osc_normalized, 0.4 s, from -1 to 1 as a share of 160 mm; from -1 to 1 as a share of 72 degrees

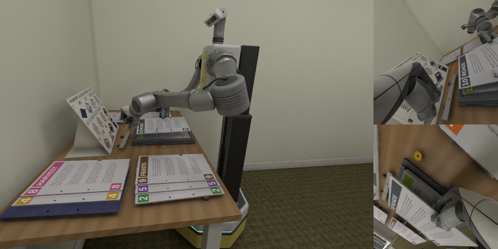R 358 9 841, -15 99 -2, 3 -2 -100, 0, tips 19 52 131, 26 67 134, 7 66 133, -11 47 60. L 504 288 873, 23 -29 -93, -57 73 -37, 0, tips 22 -47 87, 19 -52 135, 6 -47 80, -11 -43 72. Base. Camera 281 1159 1180, -6 -95 -31, -100 5 6

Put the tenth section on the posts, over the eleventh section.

[0.007, 0.006, -0.117, -0.147, 0.001, -0.001, 1.00, -0.019, -0.167, 0.106, 0.021, 0.101, 0.044, 0.009, 0.068, 0.034, 0.000, 0.000, 0.000, 0.001, 0.002, -0.001, 0.000, 0.000, 0.000, 1.00, 0.000, 0.000, 0.000, 0.000, 0.000, 0.000, 0.000, 0.000, 0.000, 0.000, 0.000, 0.000, 0.000, 0.000, 0.000]
